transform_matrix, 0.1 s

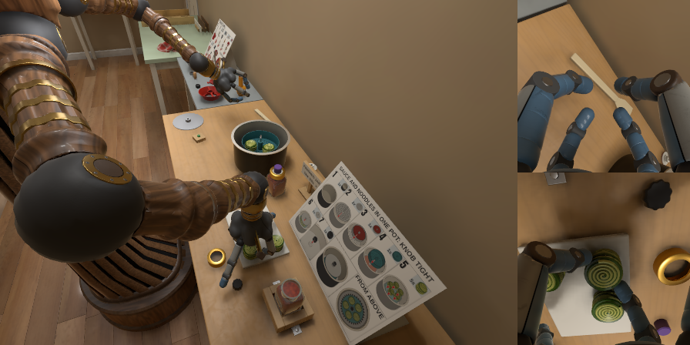R 465 -471 46, 0 1 -100, -62 79 0, 49, tips 0 -34 179, 146 0 158, 0 34 179, -141 0 162. L 697 319 169, 76 10 -64, 62 20 76, 46, tips 0 32 179, 33 0 179, 0 -33 178, -33 0 179. Base. Camera 309 -892 804, 27 67 -69, 94 -35 3
right matrix: -0.785 -0.619 0.003 0.465 -0.619 0.785 0.005 -0.471 -0.005 0.002 -1.000 0.046; gripper: 0.049; thumb: 0.000 -0.034 0.179; index: 0.146 0.000 0.158; middle: 0.000 0.034 0.179; ring: -0.141 0.000 0.162
left matrix: -0.200 0.620 0.759 0.697 0.976 0.198 0.096 0.319 -0.091 0.760 -0.644 0.169; gripper: 0.046; thumb: 0.000 0.032 0.179; index: 0.033 0.000 0.179; middle: 0.000 -0.033 0.178; ring: -0.033 0.000 0.179
base: 0.000 0.000 0.000

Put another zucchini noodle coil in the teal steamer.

right gripper: 0.031; thumb: 0.000 -0.026 0.175; index: 0.138 0.000 0.164; middle: 0.000 0.021 0.173; ring: -0.138 0.000 0.164
left matrix: -0.200 0.620 0.759 0.697 0.976 0.198 0.095 0.319 -0.091 0.759 -0.644 0.169; gripper: 0.045; ring: -0.032 0.000 0.179
